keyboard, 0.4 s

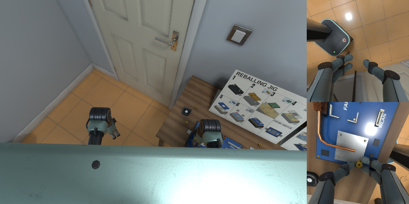R 239 825 168, 0 100 0, -25 0 -97, 15, tips 0 -17 145, 12 16 146, -12 15 146. L -224 790 199, -3 100 -3, -62 1 78, 24, tips 0 21 145, 12 -20 147, -12 -20 146. Base. Camera 872, 0 90 44, 100 0 0

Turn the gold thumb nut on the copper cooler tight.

R> x10 thumb 0 5 0 index 0 -5 0 middle 0 -4 0
